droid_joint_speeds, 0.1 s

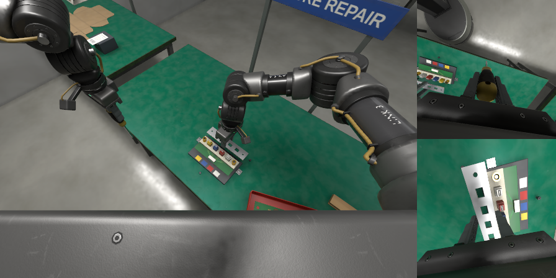R joints 77 10 -107 88 -70 -12 120, 482 -79 875, 0 0 -100, -74 67 0, 40. L joints 112 42 -120 117 -70 9 126, 471 301 1074, -1 0 -100, 60 80 0, 32. Torso joints 850. Base. Head 0 60. Camera 117 1 1528, 50 0 -87, 0 -100 0

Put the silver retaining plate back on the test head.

[-0.06, -0.20, 0.02, -0.01, -0.06, -0.07, 0.18, 0.73, 0.00, 0.00, 0.00, 0.00, 0.00, 0.00, 0.00, 1.00, 0.000, 0.000, 0.000, 0.00, 0.00, 0.00]
